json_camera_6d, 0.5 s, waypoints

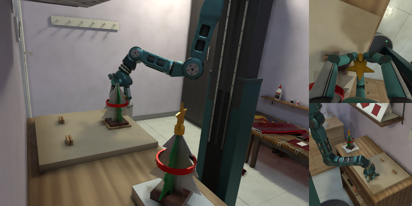R -155 5 1049, -3 95 30, 96 -6 28, 17, tips 0 -17 151, 14 8 151, -15 8 151. Base. Camera 402, 7 -95 -29
{"arm": {"position": [-0.155, 0.005, 1.049], "rotation": [-0.283, -0.292, 0.913, 0.959, -0.059, 0.278], "gripper": 0.017, "thumb": [0.000, -0.017, 0.151], "index": [0.014, 0.008, 0.151], "middle": [-0.015, 0.008, 0.151]}, "base": [0.000, 0.000, 0.000]}

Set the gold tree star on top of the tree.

{"arm": {"position": [-0.151, 0.002, 1.050], "rotation": [-0.283, -0.291, 0.914, 0.959, -0.053, 0.280], "gripper": 0.002, "thumb": [0.000, -0.003, 0.145], "index": [-0.004, -0.002, 0.140], "middle": [0.004, -0.002, 0.140]}, "base": [-0.113, 0.000, 0.002]}
